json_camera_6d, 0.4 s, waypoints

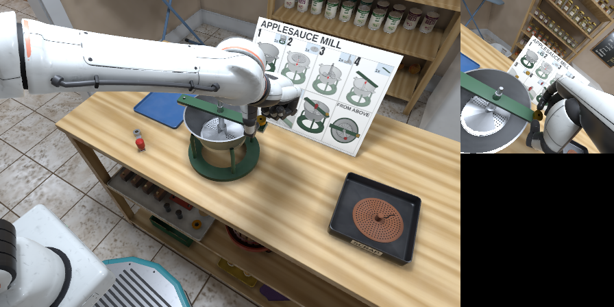R 78 -76 746, 5 59 80, 54 -69 48, 14, tips 25 41 154, 25 92 156, 9 61 105, -14 57 94, -30 56 84. Base. Camera 729, -3 -61 -79
{"arm": {"position": [0.078, -0.076, 0.746], "rotation": [-0.839, -0.409, 0.359, 0.541, -0.693, 0.476], "gripper": 0.014, "thumb": [0.025, 0.041, 0.154], "index": [0.025, 0.092, 0.156], "middle": [0.009, 0.061, 0.105], "ring": [-0.014, 0.057, 0.094], "little": [-0.030, 0.056, 0.084]}, "base": [0.000, 0.000, 0.000]}

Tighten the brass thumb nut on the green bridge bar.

{"arm": {"position": [0.079, -0.078, 0.747], "rotation": [-0.999, -0.002, 0.035, 0.022, -0.813, 0.581], "gripper": 0.014, "thumb": [0.025, 0.041, 0.154], "index": [0.025, 0.092, 0.156], "middle": [0.009, 0.062, 0.105], "ring": [-0.014, 0.057, 0.094], "little": [-0.030, 0.056, 0.084]}, "base": [0.000, 0.000, 0.000]}
